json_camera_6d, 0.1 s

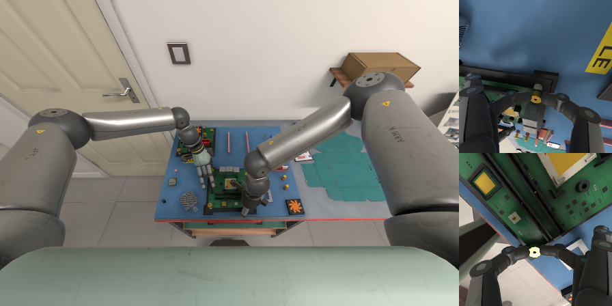R 84 219 650, 1 56 83, 52 -71 47, 13, tips 0 -17 129, 23 95 136, 0 13 130, -23 92 138. L -88 88 742, 30 69 66, 3 -70 72, 13, tips 0 17 129, 23 -92 138, 0 -13 130, -23 -93 137. Base. Head 0 54. Camera 691, 0 -58 -81
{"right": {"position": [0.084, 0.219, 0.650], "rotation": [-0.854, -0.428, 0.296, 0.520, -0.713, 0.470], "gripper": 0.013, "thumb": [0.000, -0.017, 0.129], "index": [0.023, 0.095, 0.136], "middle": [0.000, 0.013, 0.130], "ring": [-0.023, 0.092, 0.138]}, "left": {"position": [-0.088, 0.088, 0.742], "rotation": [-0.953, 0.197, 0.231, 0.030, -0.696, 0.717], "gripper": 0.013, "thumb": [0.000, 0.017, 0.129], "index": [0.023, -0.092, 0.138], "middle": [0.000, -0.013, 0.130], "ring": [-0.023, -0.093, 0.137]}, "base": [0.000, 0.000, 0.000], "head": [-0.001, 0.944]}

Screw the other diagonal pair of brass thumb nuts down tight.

{"right": {"position": [0.085, 0.219, 0.650], "rotation": [-0.727, -0.562, 0.394, 0.686, -0.609, 0.397], "gripper": 0.000, "thumb": [0.000, 0.002, 0.116], "index": [0.023, 0.089, 0.140], "middle": [0.000, -0.015, 0.109], "ring": [-0.023, 0.090, 0.139]}, "left": {"position": [-0.088, 0.087, 0.742], "rotation": [-0.937, 0.036, 0.348, 0.234, -0.673, 0.702], "gripper": 0.000, "thumb": [0.000, -0.002, 0.116], "index": [0.023, -0.090, 0.140], "middle": [0.000, 0.015, 0.109], "ring": [-0.023, -0.090, 0.139]}, "base": [0.000, 0.000, 0.000], "head": [-0.001, 0.944]}
